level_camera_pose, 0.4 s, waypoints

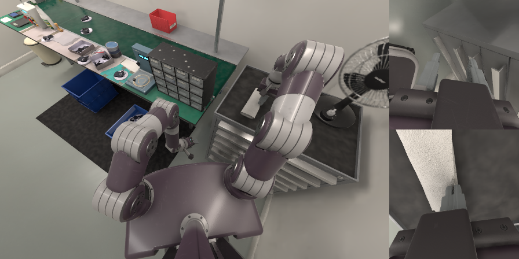R 351 588 484, 0 100 1, 83 0 -55, 2. L -11 873 361, 46 81 37, 77 -57 29, 50. Base. Camera 930, 0 88 47, 100 0 0
R588647371500600501583500445002 L497718340546581537577443529050 B500500500

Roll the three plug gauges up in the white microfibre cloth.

R589650370500600501583500445017 L510723336570563534557422525050
